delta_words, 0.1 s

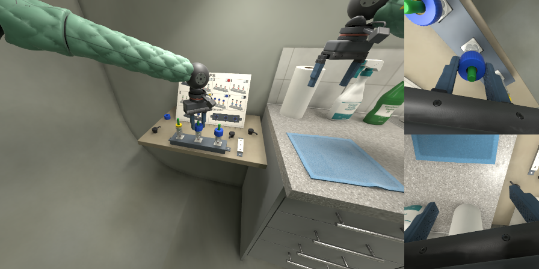R 439 126 486, 0 100 0, -100 0 -8, 110. L -18 319 515, 0 100 0, -91 0 -41, 38. Camera 428, 0 58 81, 100 0 0

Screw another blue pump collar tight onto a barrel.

R right 0 tipaway 0 L down 2 cw 27 close 6
